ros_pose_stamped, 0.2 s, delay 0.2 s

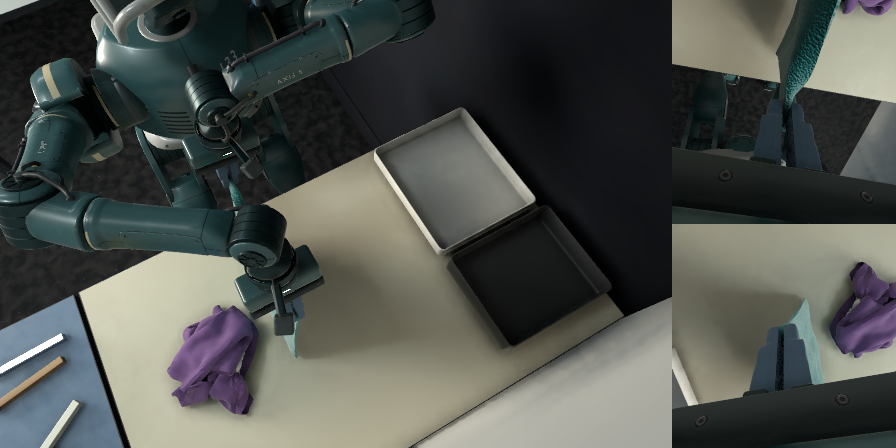R 553 -32 1063, 24 1 -97, -1 -100 -1, 3. L 279 -27 1050, 0 -12 -99, 0 -99 12, 6. Base. Camera 747 -44 1807, -36 17 -92, 47 88 -2
right_pose: {position: {x: 0.5529, y: -0.0321, z: 1.0633}, orientation: {x: -0.992, y: 0.004, z: -0.123, w: 0.003}}
right_gripper: {position: 0.0029}
left_pose: {position: {x: 0.2787, y: -0.0275, z: 1.0504}, orientation: {x: 0.998, y: -0.002, z: -0.001, w: 0.059}}
left_gripper: {position: 0.0062}
base: {forward: 0.0000, left: 0.0000, turn_left: 0.000}

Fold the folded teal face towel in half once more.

right_pose: {position: {x: 0.5526, y: 0.0160, z: 1.0272}, orientation: {x: -0.992, y: 0.004, z: -0.126, w: 0.029}}
right_gripper: {position: 0.0000}
left_pose: {position: {x: 0.2779, y: 0.0210, z: 1.0144}, orientation: {x: 0.999, y: -0.001, z: -0.013, w: 0.036}}
left_gripper: {position: 0.0074}
base: {forward: -0.0001, left: 0.0000, turn_left: 0.000}
